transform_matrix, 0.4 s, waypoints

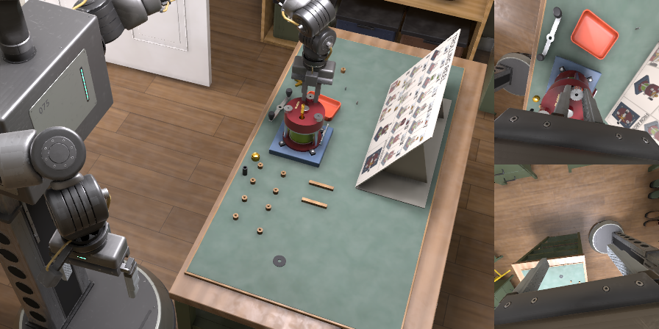R 441 -371 458, 0 0 -100, -99 -10 0, 110. L 551 505 158, 0 0 -100, 99 16 0, 22. Base. Camera 868 -813 1418, -23 61 -76, 93 37 2
right matrix: 0.104 -0.995 0.001 0.441 -0.995 -0.104 -0.003 -0.371 0.003 0.000 -1.000 0.458; gripper: 0.110
left matrix: -0.158 0.987 0.002 0.551 0.987 0.158 -0.001 0.505 -0.001 0.002 -1.000 0.158; gripper: 0.022
base: 0.000 0.000 0.000

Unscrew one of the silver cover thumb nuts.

right matrix: 0.114 -0.993 0.002 0.441 -0.993 -0.114 -0.002 -0.371 0.002 -0.002 -1.000 0.458
left matrix: -0.909 0.417 0.002 0.551 0.417 0.909 0.001 0.505 -0.001 0.002 -1.000 0.158; gripper: 0.013
